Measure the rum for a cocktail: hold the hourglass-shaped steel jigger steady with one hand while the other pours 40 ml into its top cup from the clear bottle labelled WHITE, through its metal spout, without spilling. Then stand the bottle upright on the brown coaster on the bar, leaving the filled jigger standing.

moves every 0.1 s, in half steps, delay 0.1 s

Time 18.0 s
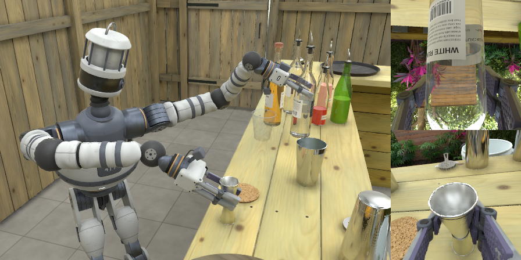C523 R524627446588542480472513405036e405606464 L602594564588544482520499598071e527617613

L483496460525506494500
L477496447529506493500
L468496433533508492500e515482457
L464496421533508490500
L458496410535508490500
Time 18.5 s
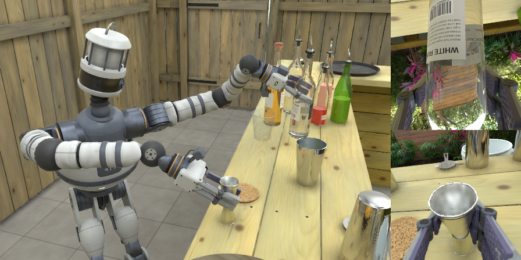C523 R524627446588542480472513405036e405606464 L598593553590543488524477594071e529614607

L453494405535508490500
L449496403535510490500
L445496408534510488500
L442496413534510488500
L438496413536508488500e491458435
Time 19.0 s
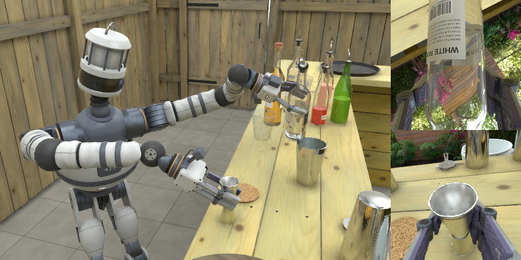C523 R524627446588542480472513405036e405606464 L587594530592538494526449582071e531607592

L433502416536508488500e483450440
L429512421534510486500e478448443
L425524422534510486500e476454441
L424538426536510486500e471454436
L425548432536508486500e468460434
